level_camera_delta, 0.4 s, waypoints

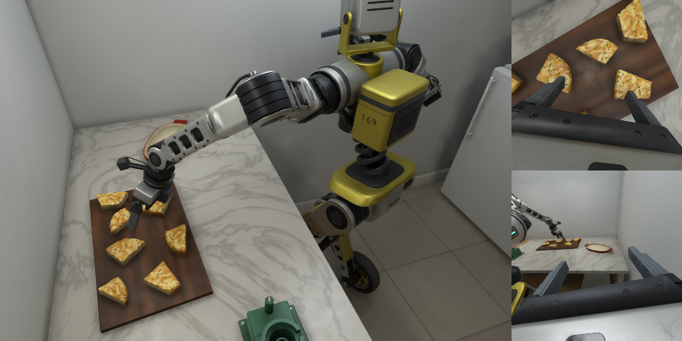R 277 471 1296, -93 7 -37, -37 -17 91, 110. L -285 681 663, -39 92 5, 32 9 94, 110. Base. Camera 760, 0 64 77, 100 0 0

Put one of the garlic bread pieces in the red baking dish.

R500500500 L485500334493509495500
